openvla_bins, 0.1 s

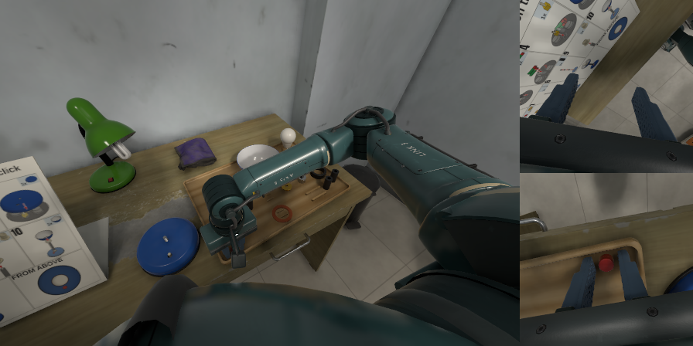R -65 188 495, 0 71 71, -84 38 -38, 28. L -465 65 222, -1 70 71, 80 43 -42, 64. Base. Head -22 45. Camera 503, 0 -71 -71

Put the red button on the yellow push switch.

128 128 128 128 128 128 0 128 128 128 128 128 128 148 128 128 128 128 128
